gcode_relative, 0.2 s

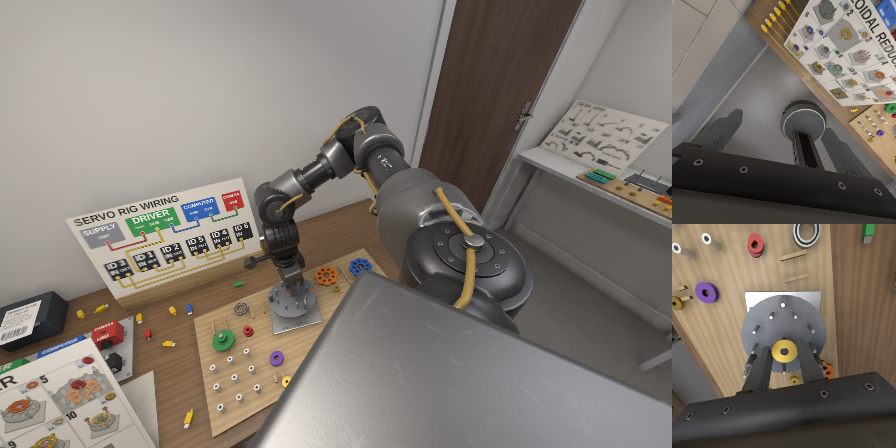R 424 -391 119, 0 0 -100, 85 -52 0, 33. L 522 360 444, 0 0 -100, 0 -100 0, 110. Base. Head -60 42. Camera 93 -72 754, 37 -64 -67, -87 -50 0

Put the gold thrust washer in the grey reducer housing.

T1 G91 G1 X0.0 Y0.0 Z0.0 A0.0 B0.0 C0.0 S27.6
